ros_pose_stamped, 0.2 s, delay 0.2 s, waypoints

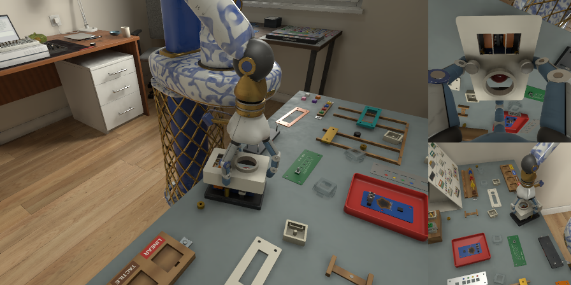R 373 -197 83, -2 0 -100, -6 100 1, 103, tips 0 -62 147, 52 31 147, -48 27 147. Base. Camera 709 -555 480, -65 52 -56, 63 78 -2
pose: {position: {x: 0.3726, y: -0.1971, z: 0.0829}, orientation: {x: 0.030, y: -1.000, z: -0.002, w: 0.009}}
gripper: {position: 0.1026}
thumb: {thumb_x: 0.0000, thumb_y: -0.0617, thumb_z: 0.1469}
index: {index_x: 0.0524, index_y: 0.0308, index_z: 0.1472}
middle: {middle_x: -0.0481, middle_y: 0.0275, middle_z: 0.1469}
base: {forward: 0.0000, left: 0.0000, turn_left: 0.000}

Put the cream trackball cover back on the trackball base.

pose: {position: {x: 0.3720, y: -0.1971, z: 0.0502}, orientation: {x: 0.028, y: -1.000, z: -0.001, w: 0.007}}
gripper: {position: 0.0877}
thumb: {thumb_x: 0.0000, thumb_y: -0.0443, thumb_z: 0.1467}
index: {index_x: 0.0296, index_y: 0.0168, index_z: 0.1452}
middle: {middle_x: -0.0270, middle_y: 0.0161, middle_z: 0.1444}
base: {forward: 0.0005, left: 0.0006, turn_left: 0.000}
